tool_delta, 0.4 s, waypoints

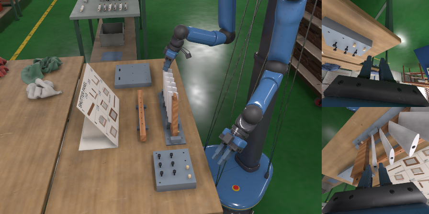R 16 738 1389, -33 94 11, -33 0 -94, 22. L 214 840 793, -57 75 -35, 52 0 -85, 24. Base. Camera 982, -1 59 81, 100 2 0

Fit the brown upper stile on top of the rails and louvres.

R461509462492499483527 L500500500 B500500500
